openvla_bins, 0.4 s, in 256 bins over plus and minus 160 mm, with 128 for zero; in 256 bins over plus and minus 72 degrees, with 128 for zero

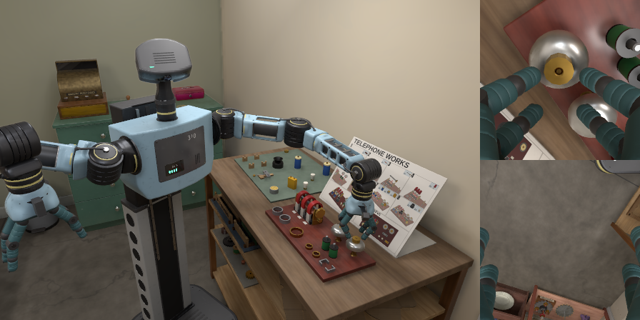R -398 171 659, 1 91 42, 67 -32 67, 112, tips 19 -66 131, 19 66 131, -19 66 131, -19 -66 131. L 373 233 1040, 1 91 41, -99 -5 14, 30, tips 18 23 131, 19 -23 131, -19 -23 131, -19 23 131. Base. Camera 735, -1 -91 -41

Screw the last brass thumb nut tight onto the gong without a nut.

128 128 128 128 128 128 255 128 128 128 128 128 128 128 128 128 128 128 128 136 83 164 128 128 128 68 128 128 128 128 128 128 128 128 128 128 128 128 128 128 128
